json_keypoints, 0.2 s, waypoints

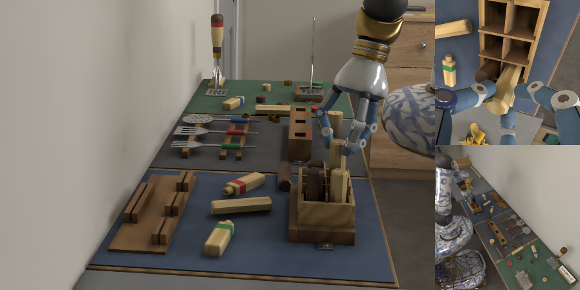R 330 345 145, 23 21 -95, -92 38 -14, 27, tips 0 -24 147, 15 9 145, -20 12 147. Base. Camera 411 1467 512, 11 -94 -32, -99 -12 0
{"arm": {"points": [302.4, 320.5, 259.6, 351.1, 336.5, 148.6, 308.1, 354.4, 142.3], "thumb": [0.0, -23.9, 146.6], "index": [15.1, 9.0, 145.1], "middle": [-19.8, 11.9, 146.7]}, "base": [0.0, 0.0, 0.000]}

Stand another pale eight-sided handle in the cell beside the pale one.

{"arm": {"points": [300.9, 319.9, 235.3, 343.1, 338.8, 123.4, 313.7, 351.1, 119.0], "thumb": [0.0, -20.2, 145.5], "index": [15.4, 9.7, 145.0], "middle": [-17.8, 7.8, 145.7]}, "base": [0.0, 0.1, 0.000]}
